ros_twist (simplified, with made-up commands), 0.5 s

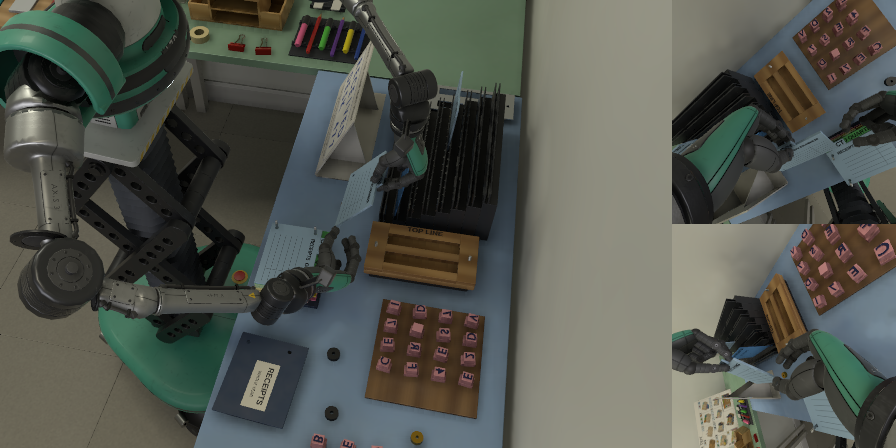R 448 -132 146, -9 100 -1, 69 5 -72, 19, tips 15 30 125, 24 64 126, 7 64 126, -10 40 66, -21 39 60. L 495 -23 201, -62 -6 -78, -78 -7 62, 0, tips 15 -38 124, 24 -52 125, 7 -53 125, -10 -43 56, -22 -41 51. Base. Camera 630 -882 1184, -15 59 -79, 97 25 0

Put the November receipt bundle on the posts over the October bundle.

right_twist: {linear: {x: 0.025, y: 0.019, z: -0.001}, angular: {x: 0.04, y: -0.16, z: 0.04}}
right_gripper: {position: 0.020}
right_thumb: {thumb_x: 0.000, thumb_y: 0.000, thumb_z: 0.000}
right_index: {index_x: 0.000, index_y: 0.000, index_z: 0.000}
right_middle: {middle_x: 0.000, middle_y: 0.000, middle_z: 0.000}
right_ring: {ring_x: 0.000, ring_y: 0.000, ring_z: 0.000}
right_little: {little_x: 0.000, little_y: 0.000, little_z: 0.000}
left_twist: {linear: {x: 0.000, y: -0.004, z: -0.006}, angular: {x: 0.01, y: 0.03, z: -0.01}}
left_gripper: {position: 0.000}
left_thumb: {thumb_x: 0.000, thumb_y: 0.000, thumb_z: 0.000}
left_index: {index_x: 0.000, index_y: 0.000, index_z: 0.000}
left_middle: {middle_x: 0.000, middle_y: 0.000, middle_z: 0.000}
left_ring: {ring_x: 0.000, ring_y: 0.000, ring_z: 0.000}
left_little: {little_x: 0.000, little_y: 0.000, little_z: 0.000}
cmd_vel: {linear: {x: 0.000, y: 0.000}, angular: {z: 0.000}}
